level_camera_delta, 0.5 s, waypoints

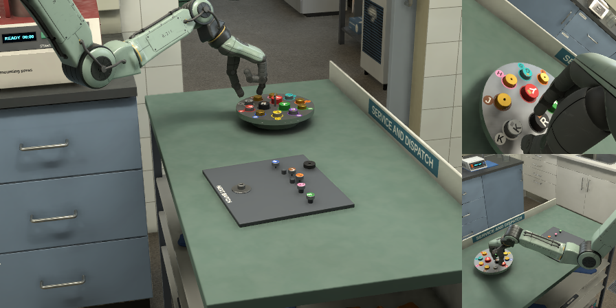R 32 666 1987, 6 100 1, 99 -6 14, 17, tips 20 31 149, 21 82 151, 8 52 87, -13 49 79. Base. Camera 1640, -1 39 92, 100 3 0

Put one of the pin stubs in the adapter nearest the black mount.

R532488298500500500499t500500500i500500500m500500503r500500501 B500500500
